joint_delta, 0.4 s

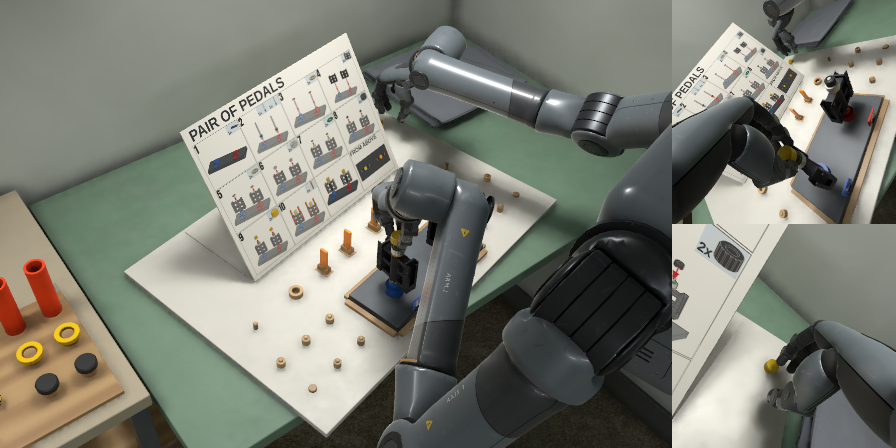R joints 38 26 -15 56 23 -55 18, 737 -342 72, 0 0 -100, 99 -11 0, 33, tips 17 22 123, 26 72 125, 6 72 124, -13 40 66. L joints 15 30 -43 133 18 -84 27, 444 27 173, 0 0 -100, -82 57 0, 16, tips 16 -29 123, 25 -62 125, 6 -62 124, -14 -43 56. Torso joints 719. Base. Camera -34 740 1045, 46 -54 -71, -75 -66 0

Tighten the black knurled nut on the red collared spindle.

R500500500501499499501500t500500500i500500500m500501500r500500500 L492503493493492512499485t502492498i500504499m500503499r500500500 B500500500
